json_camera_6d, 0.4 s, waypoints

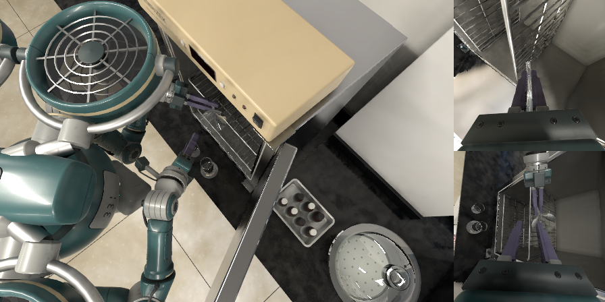R -99 -26 670, 17 -61 77, 55 -59 -59, 30. L -43 -146 781, 93 25 28, 37 -75 -55, 8. Camera 1112, -2 -30 -95
{"right": {"position": [-0.099, -0.026, 0.670], "rotation": [-0.820, -0.522, -0.234, 0.547, -0.595, -0.589], "gripper": 0.030}, "left": {"position": [-0.043, -0.146, 0.781], "rotation": [-0.065, -0.615, 0.786, 0.368, -0.747, -0.554], "gripper": 0.008}}

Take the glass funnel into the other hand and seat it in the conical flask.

{"right": {"position": [-0.107, -0.047, 0.679], "rotation": [-0.881, -0.423, -0.210, 0.450, -0.614, -0.649], "gripper": 0.030}, "left": {"position": [-0.079, -0.140, 0.792], "rotation": [-0.091, -0.362, 0.928, 0.371, -0.877, -0.306], "gripper": 0.000}}
